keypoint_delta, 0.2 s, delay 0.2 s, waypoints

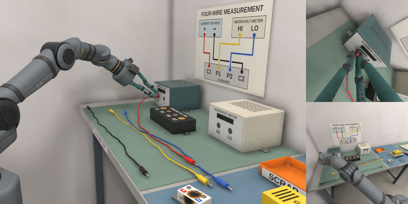R 2 269 1230, 73 61 32, 56 -79 23, 14. Base. Camera 333, 0 24 97, 100 0 0

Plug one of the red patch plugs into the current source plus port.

R500499500493510498506490503 B500500500
